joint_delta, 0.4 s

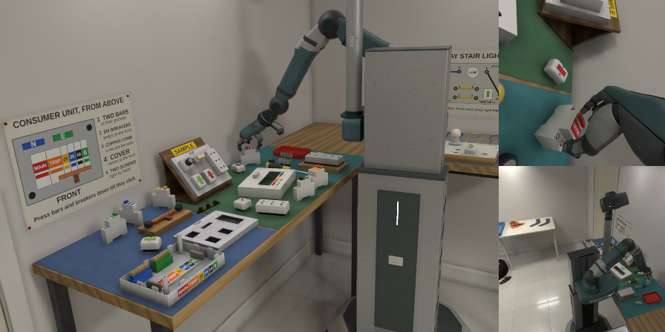R joints -93 49 100 -17 -45, 41 639 70, 41 31 -86, -60 80 0, 39, tips 15 9 124, 15 84 126, 6 44 74. Torso joints 689. Base. Camera -1578 -248 586, 83 46 -31, 46 -88 -6

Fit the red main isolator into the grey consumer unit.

R500509498492500491t500507500i500494500m500500500 B500500500
